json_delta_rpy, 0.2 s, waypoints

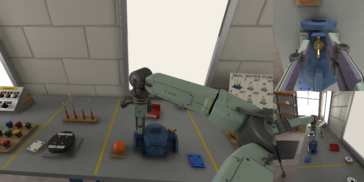R 675 16 942, -1 0 -100, 100 0 -1, 29. Base. Camera 247 6 1367, 88 6 -48, 6 -100 0

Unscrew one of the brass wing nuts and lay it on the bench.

{"arm": {"position": {"x": 0.4, "y": 0.0, "z": -5.8}, "rotation": {"roll": 0.0, "pitch": -0.1, "yaw": 0.0}}}
